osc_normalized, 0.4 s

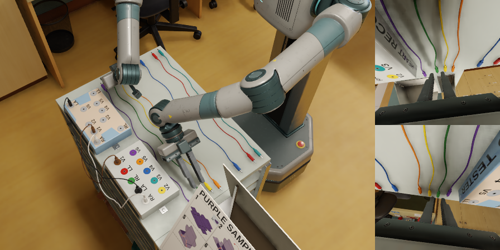R 689 -282 45, 0 -70 -71, 100 0 0, 22. L 687 283 45, 0 71 -71, -100 0 0, 22. Base. Camera 1055 734 1241, -33 -45 -83, -81 59 0

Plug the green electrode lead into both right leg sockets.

[0.001, -0.068, -0.092, 0.000, 0.003, 0.014, 0.66, 0.003, 0.075, -0.087, 0.004, 0.002, -0.015, 0.65, 0.000, 0.000, 0.000]
